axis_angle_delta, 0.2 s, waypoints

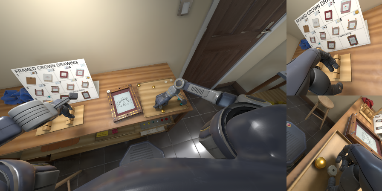R 383 -215 807, 0 0 -100, -11 99 0, 23, tips 16 20 106, 17 73 108, 6 43 74, -9 40 66, -21 39 60. L 373 310 1001, 0 0 -100, -87 -50 0, 35, tips 15 -22 124, 24 -71 125, 7 -72 125, -10 -40 66, -21 -39 60. Base. Head -13 57. Camera 101 -16 1467, 53 -12 -84, -22 -97 0

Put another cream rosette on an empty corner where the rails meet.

right position: 0.0 0.0 -0.9; rotation: -0.70 -0.25 -0.67 0.7; gripper: 2.2; thumb: 0.1 0.0 0.0; index: 0.0 0.0 0.0; middle: 0.0 0.0 -0.1; ring: 0.0 -0.1 -0.2; little: 0.0 0.0 0.0
left position: 0.0 0.1 0.0; rotation: -0.44 0.43 0.79 0.7; gripper: 3.5; thumb: 0.0 0.0 0.0; index: 0.0 0.0 0.0; middle: 0.0 -0.1 0.0; little: 0.0 0.0 -0.1
base: 0.0 0.0 0.0
head: 0.1 0.0
